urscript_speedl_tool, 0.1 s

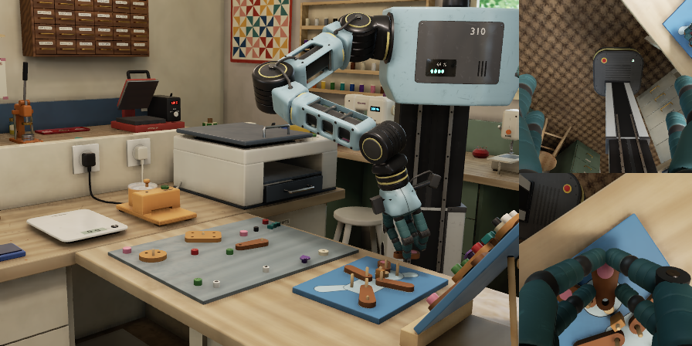R 306 383 1149, 32 94 7, 20 1 -98, 0, tips 19 -6 131, 19 7 130, -19 16 131, -19 -17 131. L 568 41 1171, 0 100 0, -100 0 3, 112, tips 19 66 131, 19 -66 131, -19 -66 131, -19 66 131. Base. Camera 455, 0 21 98, 100 -2 0

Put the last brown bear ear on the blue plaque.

speedl(in_tool([0.002, -0.003, -0.001, 0.00, 0.00, 0.00]), a=5) # right
rq_move(255) # right
set_thumb([0.000, 0.000, 0.000]) # right
set_index([0.000, 0.000, 0.000]) # right
set_middle([0.000, 0.000, 0.000]) # right
set_ring([0.000, 0.000, 0.000]) # right
speedl(in_tool([0.000, 0.000, 0.000, 0.00, 0.00, 0.00]), a=5) # left
rq_move(0) # left
set_thumb([0.000, 0.000, 0.000]) # left
set_index([0.000, 0.000, 0.000]) # left
set_middle([0.000, 0.000, 0.000]) # left
set_ring([0.000, 0.000, 0.000]) # left
set_base([0.000, 0.000, 0.00])
